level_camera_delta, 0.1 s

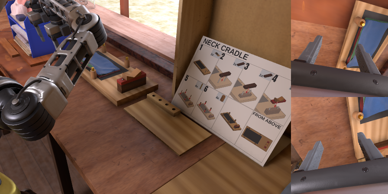R -302 430 984, 14 98 12, 77 -18 61, 70. L -426 431 1140, 14 98 11, 77 -18 61, 67. Base. Camera 1517, 1 56 83, 100 -1 0

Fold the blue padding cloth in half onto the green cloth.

R498499498499500501500 L498499499500500500500 B500500500
